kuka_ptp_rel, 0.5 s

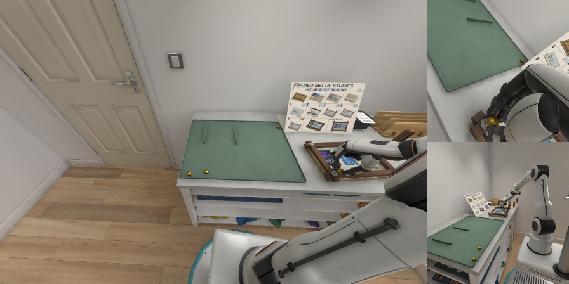R joints 55 14 97 12 89 -129, 449 -329 92, -1 1 -100, 81 59 0, 13, tips 21 48 177, 34 82 178, 9 83 179, -14 61 80, -31 59 72. Torso joints 340. Base. Camera 21 167 609, 70 10 -71, 15 -99 0

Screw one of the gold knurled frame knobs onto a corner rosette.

PTP_REL {A1 0.03, A2 -0.09, A3 1.15, A4 0.38, A5 -0.67, A6 -0.79}
GRIP(0.1)
SET_thumb({thumb_x -0.1, thumb_y 1.6, thumb_z -0.3})
